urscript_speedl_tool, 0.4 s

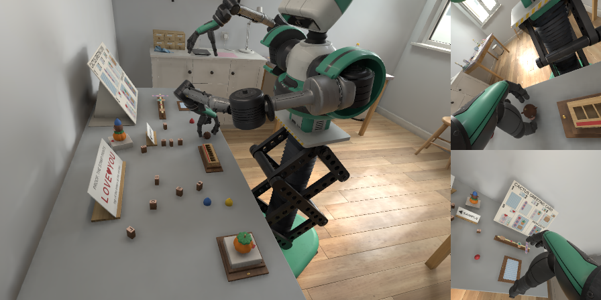R -76 244 1181, -1 100 0, -100 -1 -1, 96, tips 15 -12 123, 21 106 124, 4 106 125, -13 107 122, -28 104 102. L -23 521 943, 0 100 1, -82 1 -57, 50, tips 15 -14 125, 24 -79 125, 6 -80 125, -10 -41 66, -22 -39 59. Base. Camera 550, 6 54 84, 99 -10 0

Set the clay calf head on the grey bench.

speedl(in_tool([0.000, 0.000, 0.000, 0.00, 0.00, 0.00]), a=5) # right
rq_move(0) # right
set_thumb([0.000, 0.000, 0.000]) # right
set_index([0.000, 0.000, 0.000]) # right
set_middle([0.000, 0.000, 0.000]) # right
set_ring([0.000, 0.000, 0.000]) # right
set_little([0.000, 0.000, 0.000]) # right
speedl(in_tool([0.000, 0.000, 0.014, 0.00, 0.00, 0.00]), a=5) # left
rq_move(122) # left
set_thumb([0.000, 0.000, 0.000]) # left
set_index([0.000, 0.000, 0.000]) # left
set_middle([0.000, 0.000, 0.000]) # left
set_ring([0.000, 0.000, 0.000]) # left
set_little([0.000, 0.000, 0.000]) # left
set_base([0.000, 0.000, 0.000])
